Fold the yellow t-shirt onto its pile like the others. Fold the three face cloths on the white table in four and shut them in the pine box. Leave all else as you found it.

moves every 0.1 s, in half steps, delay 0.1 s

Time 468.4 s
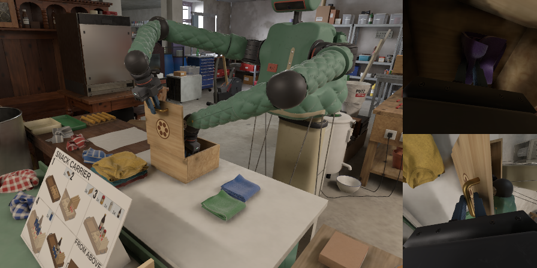C520 R456577520526592528564462567018e449492628 L483648546483597516428477566016e568537453

hold
L508496496496500496500
L512490492494500494500
L512486490494500494500
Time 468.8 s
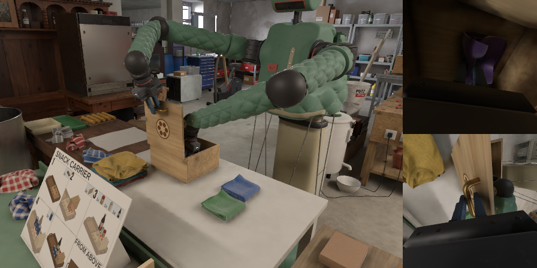C520 R456577520526592528564462567018e449492627 L484647545485598514428479566016e567536453

L512484490496500496500
L510488494
L506494498498500498500
hold
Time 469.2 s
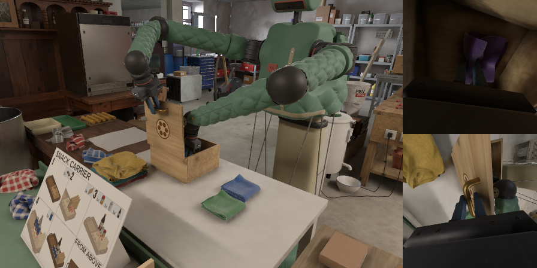C520 R456577520526592528564462567018e449492628 L486645544487598512427482567015e568533453

hold
L508496496494500494500
L512496492490500488500
L514496490486500484500
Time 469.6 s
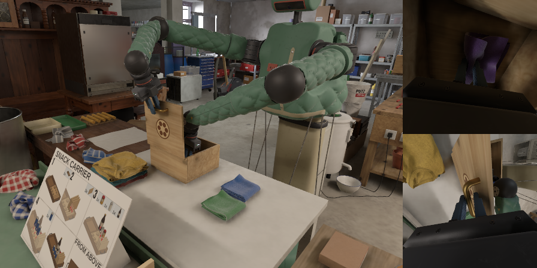C520 R456577520526592528564462567018e449492628 L486645543491599509427487567015e566533454

L512496492486502486500
L508496496492502492500
L506496498
hold
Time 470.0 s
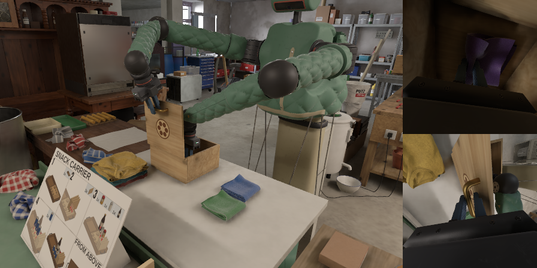C520 R456577520526592528563462567018e449492628 L488645542499600501427498568015e562530457

hold
L502496500500500500540
hold
L502492502
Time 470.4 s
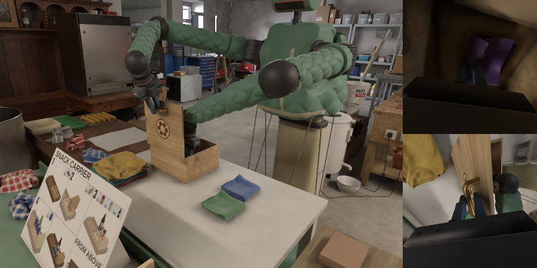C520 R456577520526592528564462567018e449492627 L488644541499600501427498568015e562530457

L502488502
L504486500
L504484500
hold
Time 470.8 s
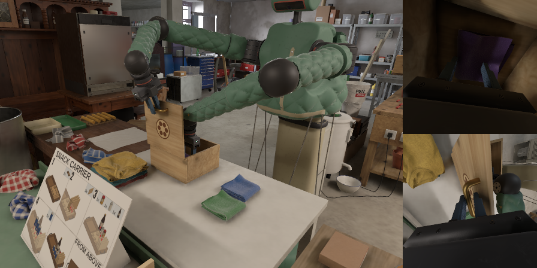C520 R456577520526592528564462567018e449492628 L488643542499600501427498568055e563529457

hold
hold
hold
L502476500502500502500e500494500
L500456502
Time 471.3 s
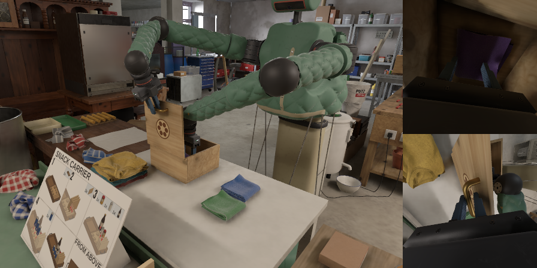C520 R456577520526592528564462567018e449492628 L488642542499600501427498568055e563528457

L498446502504500504500
L502446502504500506500
L502440500506498506500
Re500514482 L502434500506500506500e520476484
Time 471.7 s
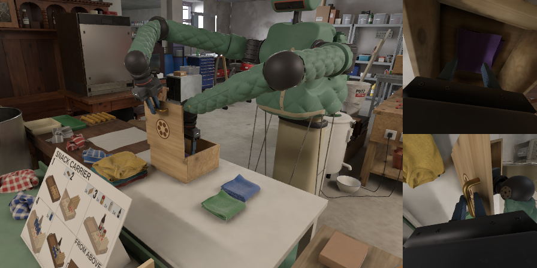C520 R456577520526592528564462567018e449492628 L487632542496600504427494568055e565522454

L504430498506500508500e524474482
L504434500506500508500e524480480
L504460500e512494490
L502482500502500502500
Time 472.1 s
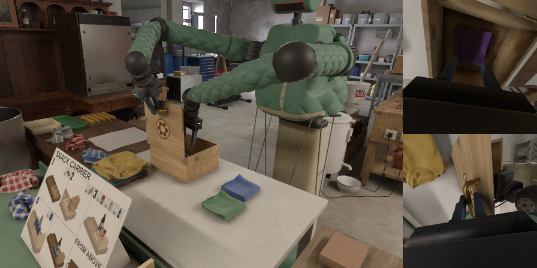C520 R456577520526592528564462567018e449493628 L488618542491599508427487567055e571516450

hold
L502498500
hold
hold
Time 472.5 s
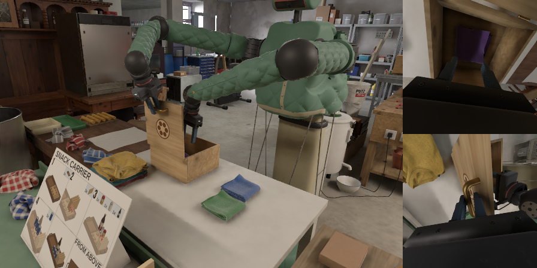C520 R456577520526592528564462567018e449492627 L488616542490599509427486567055e571515450

L531490471502500502500
L559484443
L571482431504500504500e581496446
L567486433504500504500e581496450
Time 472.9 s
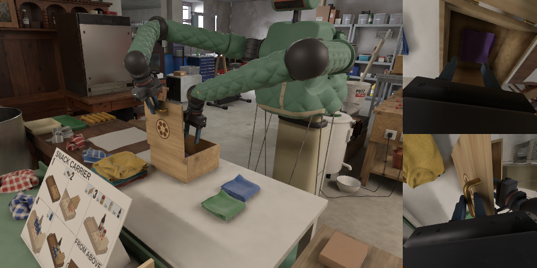C520 R456577520526592528563462567018e449492627 L493615536489599510427485567055e579514444

L559494427504500504500e585504452
L552506423
L550512421502500502500
L548510423502500502500e587514462
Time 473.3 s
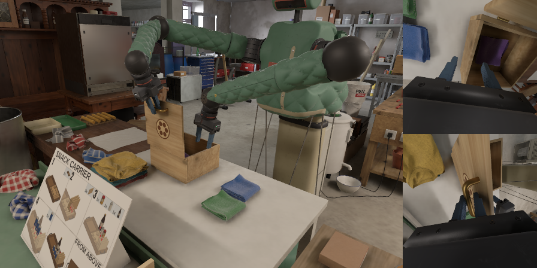C520 R456577520526592528564462567018e449492628 L506614520486598513428481567055e599513433

L550510423502500502500e581510470
L550510421502500504500e585510472
L544518421e580520476
L538528421502500502500e568524483
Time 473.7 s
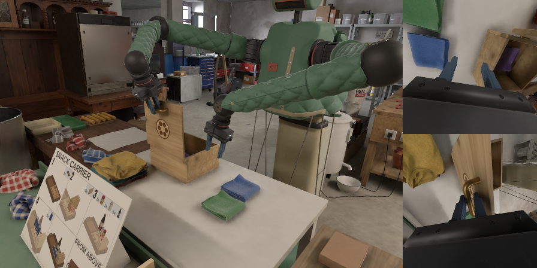C520 R456577520526592528564462567018e449492628 L517617503484598515428478566055e620514425

L532536421502500502500e560528487
L528538421502500502500e556526489
L530540421502500502500e552528491
L528536423502500502500e546522493
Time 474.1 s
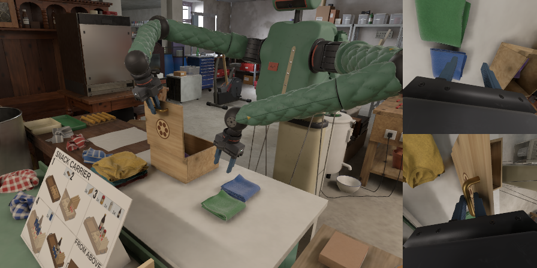C520 R456577520526592528564462567018e449492627 L524625484482597517429476566055e636519422

Re500514484 L530536421502500502500e544524495
L529536425e536526497
L523538438500498502500e520526500
L519542452e510524500
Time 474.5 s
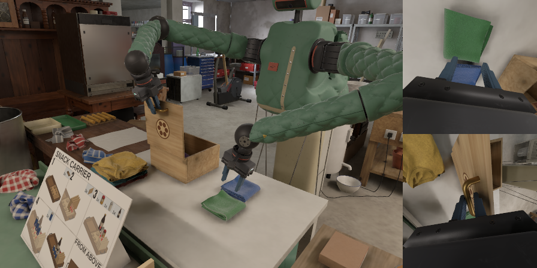C520 R456577519526592528564462567018e449492628 L531633467481596519429473566055e648523420

L511542466500500502500e494526502
L506544476
L502544490
L500542500
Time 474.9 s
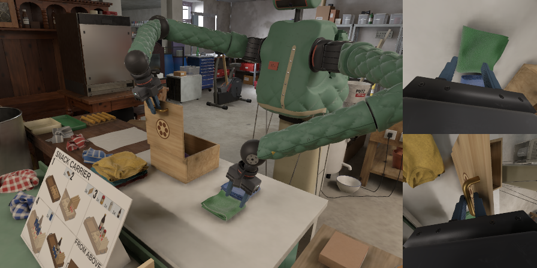C520 R456577519526592528564462567018e448491628 L533644458480596519429472565055e651527420

L498532504
L498524504
L500512504
hold
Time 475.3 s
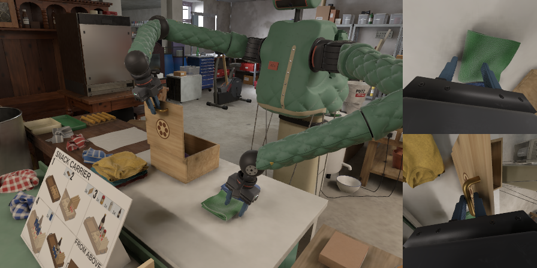C520 R456577519526592528564462567018e448492627 L533652458480596519429472565055e649532421

hold
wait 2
L500498504
L498498506
hold
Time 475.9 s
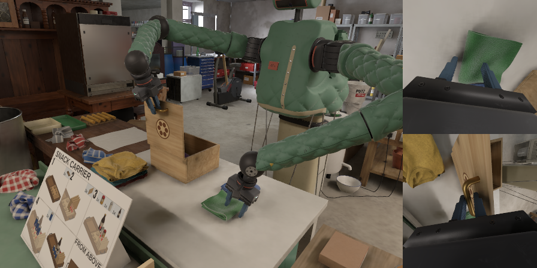C520 R456577519526592528564462567018e448492627 L533652458480596519429472565056e649532421

hold
hold
L498498504502500502497
L496498506504500504500
L494498508504500506500
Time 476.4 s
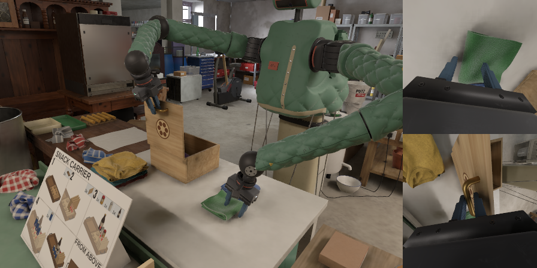C520 R456577519526592528564462567018e448492627 L533652458479596519429472565055e649532421

L494500510506500508500
L494500508506500508497
L494500508506500508500
L494500508508500508497
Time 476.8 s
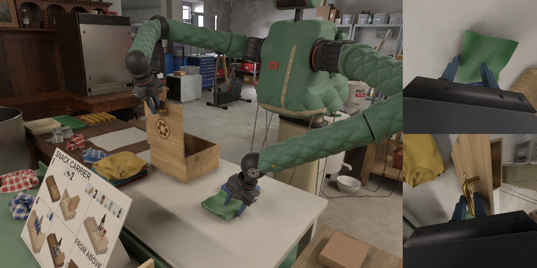C520 R456577519526592528564462567018e448492627 L532652459476594523430467564051e651533421

L494502508506502508500
L496502504504502504497
hold
L498502504500500502497
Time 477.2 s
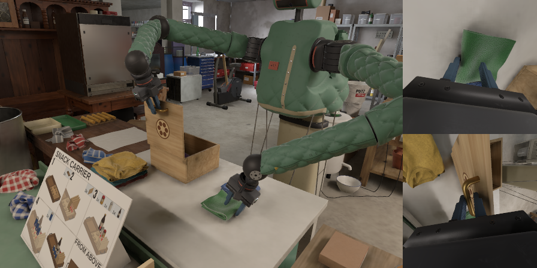C520 R456577520526592528564462567018e448492627 L531652459473593526432462563046e652535421

hold
L498500504502500502497
L498500504502500502500
L500500504500500502497
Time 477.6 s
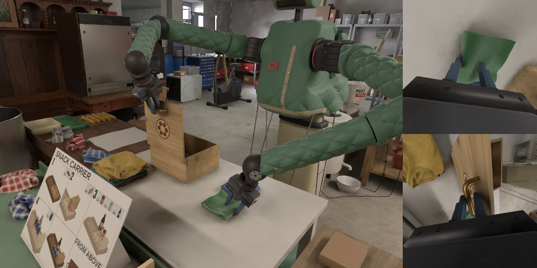C520 R456577519526592528564462567018e448492627 L531652459472592526432462562040e652535421

hold
L500498504500500502497
L500498504502500502490
L500498504504500504490
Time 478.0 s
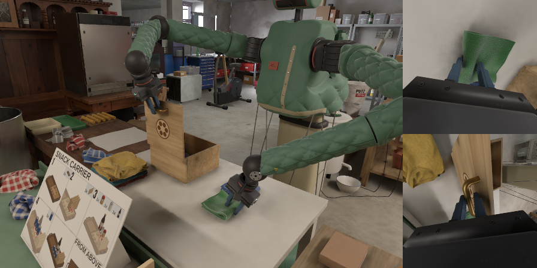C520 R456577519526592528564462567018e448492627 L531652460472592526432461562035e653535421

L498498502504500506490
L500496502506500506490
L500498504506500506490
L500500504502500504491
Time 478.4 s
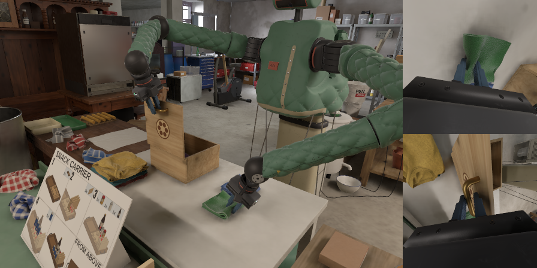C520 R456577519526592528564462567018e448492627 L531652460469590530433457561019e655537421

L500498506500500502493
L500498506500500500493
L502500504500500498494
L502500504500500498494
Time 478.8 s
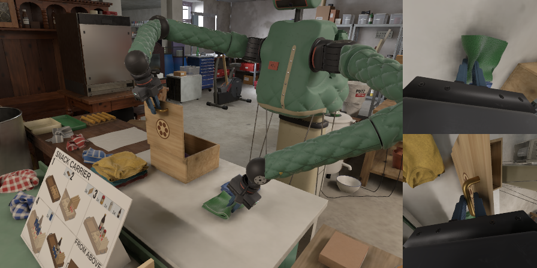C520 R456577520526592528564462567018e448492627 L531652460466589531434454560012e656537421

L502500504500502500494
hold
hold
L500486506498500498500
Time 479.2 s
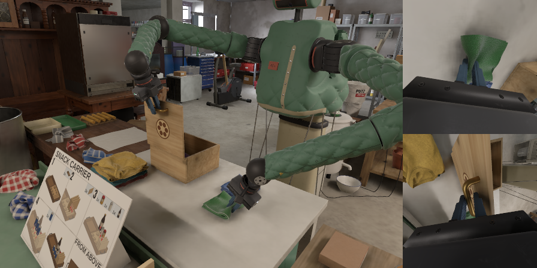C520 R456577519526592528564462567018e448492627 L531652460466589532435454560011e656538421

L496470508e482488498
L494462510e484486498
L494458510e490486498
L492454512
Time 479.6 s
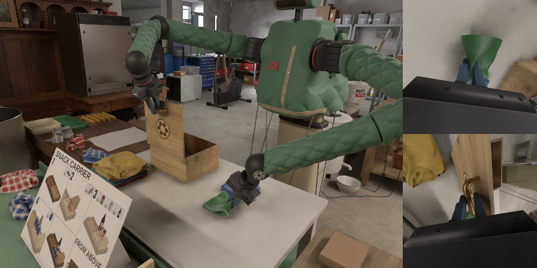C520 R456577519526592528564462567018e448492627 L530647461467589531434455561011e656535421

L488448514
L486446516500500498500
L484442518
L486442518498500498500e478478498
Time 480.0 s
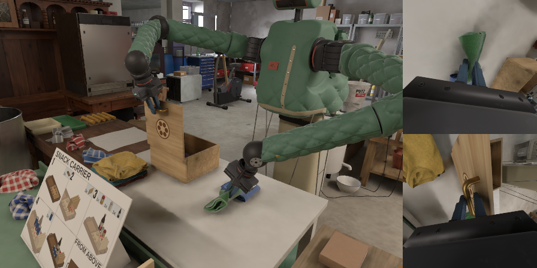C520 R456577519526592528564462567018e448492628 L527637463467589531434455561011e656530421

L488442518e476472498
L488440522498500498500e472476501
L488436524496500496500
L491438528496500496500
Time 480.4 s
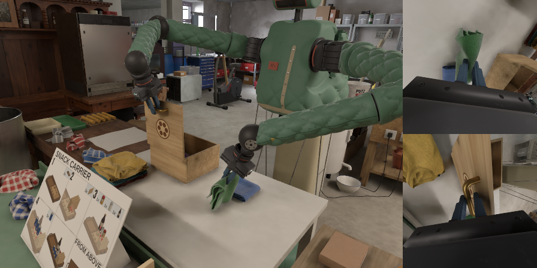C520 R456577520526592528564462567018e448491627 L524625467469590529433457561011e654524420

L493444530498500496500
L495442534498500498500
L497448536498500498500
L498470524
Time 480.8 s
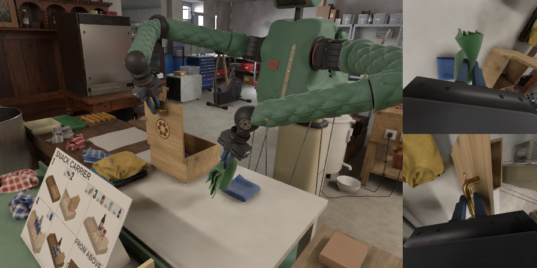C520 R456577519526592528564462567018e448491627 L523612473471592527432460562011e652518420

L500490510
hold
hold
hold
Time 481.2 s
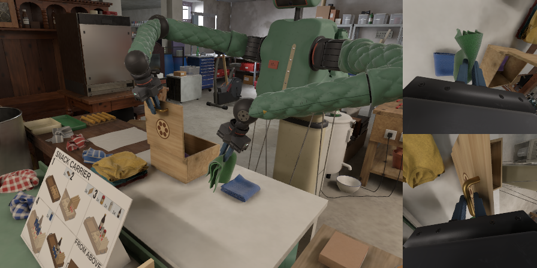C520 R456577519526592528564462567018e448491627 L522609476471592527432461562011e651517420

hold
hold
hold
hold
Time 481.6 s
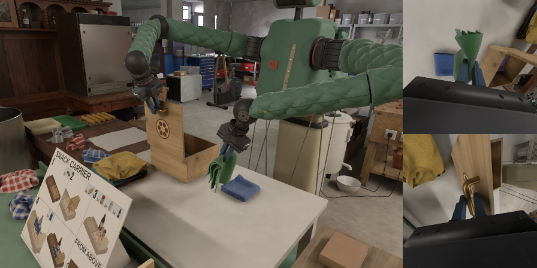C520 R456577519526592528564462567018e448491627 L522609475471592527432461562011e651517420

hold
hold
hold
hold
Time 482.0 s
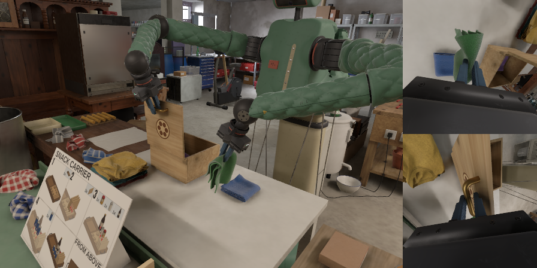C520 R456577519526592528564462567018e448491627 L522609475471592527432461562011e651517420

hold
hold
hold
hold
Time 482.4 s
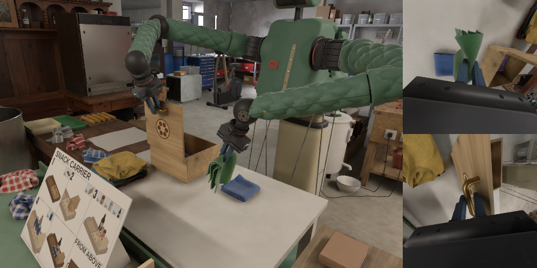C520 R456577519526592528564462567018e448491627 L522609475471592527432461562011e651517420

hold
hold
hold
hold
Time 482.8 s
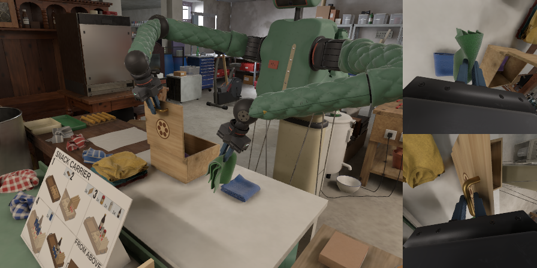C520 R456577519526592528564462567018e448491627 L522609475471592527432461562011e651517420

hold
hold
hold
hold
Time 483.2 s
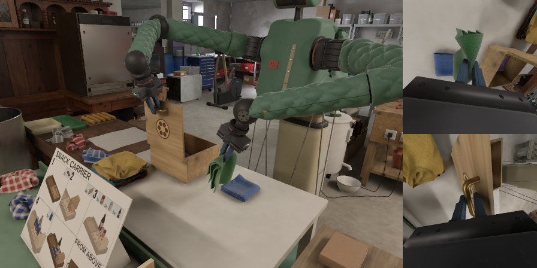C520 R456577519526592528564462567018e448491627 L522609475471592527432461562011e651517420

Re502520486 L501476532
L499456562498500498500
L497448572
L495446574
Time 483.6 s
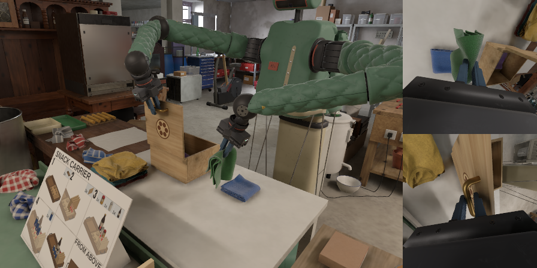C520 R456577519526592528564462567018e448492628 L522605481472592526432461562011e649516420

L497450574500500498500e454480505
L495454572498500498500e446478507
L485460574498500498500e430478511
L476468577498500498500e422482512
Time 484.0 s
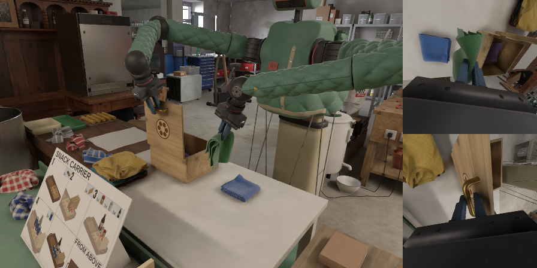C520 R456577520526592528564462567018e448492628 L521594497473593525432463563011e642510421

L472468577498502496500e414484516
L471472575e418484518
L465482571498500498500
L457490565
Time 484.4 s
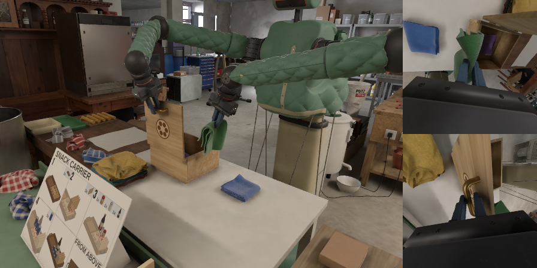C520 R456577519526592528564462567018e448492627 L515588513475594524431465564011e625505424

L451494563
L449496561e415506530
L449498555e417504534
L451500553e425508532
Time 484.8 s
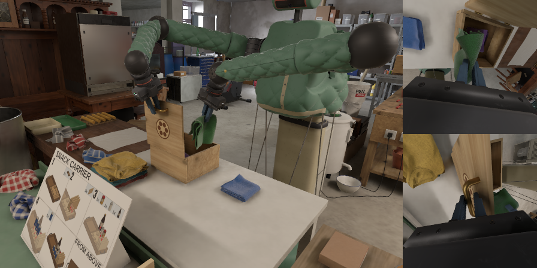C520 R456577520526592528564462567018e448492627 L504587526476594523431466564011e607503430

L451500551e427512533
L453502549e431518533
L453510545e435524533
L457520541502500504500e443528531
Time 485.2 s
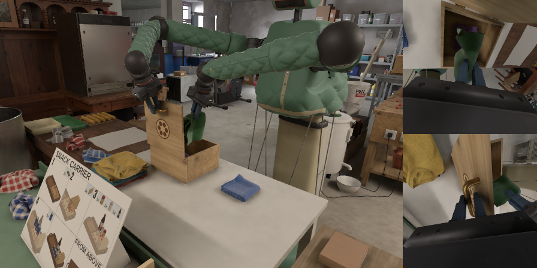C520 R456577520526592528564462567018e448492628 L493588538476594523431467564011e591504437

L461528539e449530529
L463532539
L467534533
L471534529
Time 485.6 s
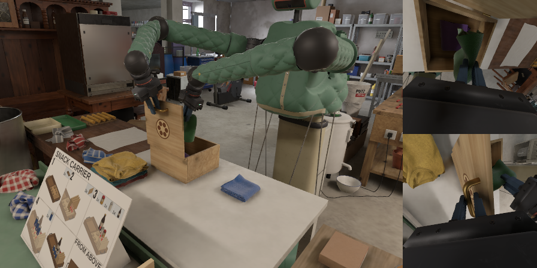C520 R456577520526592528564462567018e449492628 L483594547475594524431465564011e579508444

L475540527
L478542524
L480538520e470536521
Re500512484 L484538518e474532521
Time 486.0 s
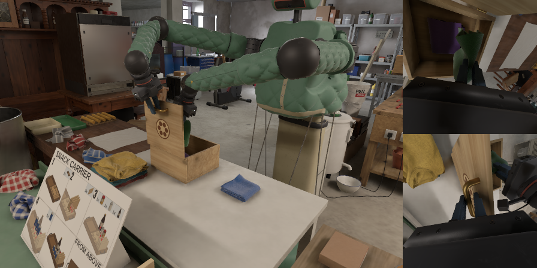C520 R456577520526592528564462567018e449492628 L476603552475594524431465564011e571515449

L488538514e478530516
L494542512
L498532502
L512536494
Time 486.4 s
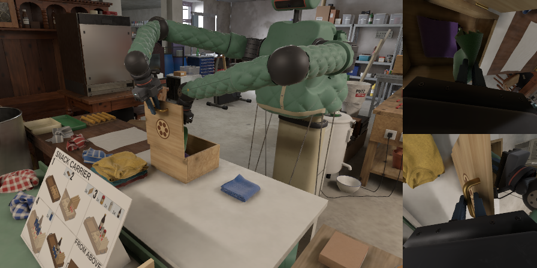C520 R456577520526592528564462567018e448492628 L473612556475594524431465564011e567520453

L520534484
L526530479
L530528475498500498500e514518490
L532528475496500496500e510508492
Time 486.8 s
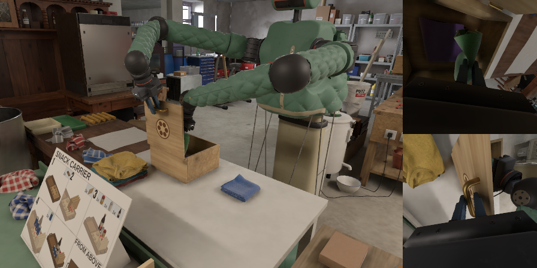C520 R456577520526592528564462567018e448492627 L476620553474594524431465564011e569525451

L532528475494500494500
L532528475494498492500
L529526473494500494500
L530528475494500494500
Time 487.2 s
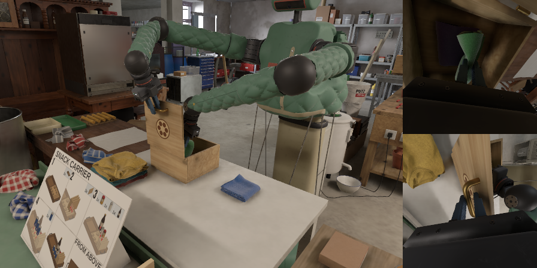C520 R456577520526592528564462567018e449493628 L482627547478595521430470565011e572526449

L520518484
L508504496498500498500
L504498500
hold
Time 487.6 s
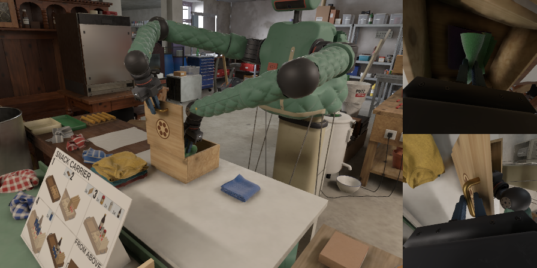C520 R456577520526592528564462567018e449493628 L486632544481597518429474565010e573527448

hold
hold
L504496498
L506496498
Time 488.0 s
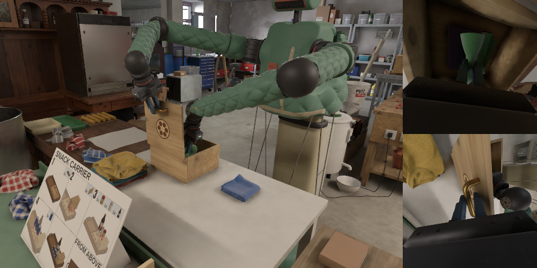C520 R456577520526592528564462567018e449493628 L486632544481597518429474566010e573527448

hold
hold
hold
L502508500
L500520502
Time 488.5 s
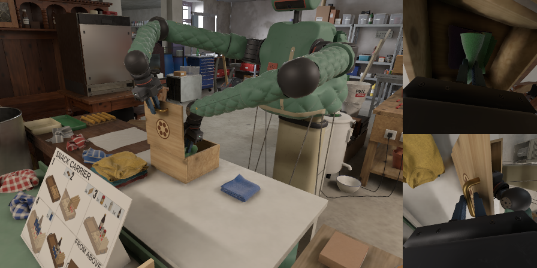C520 R456577520526592528564462567018e449493628 L486632543481597518429474566010e573527448

L500524504e490524510
L500522502e490518510
L500520502
L502520504
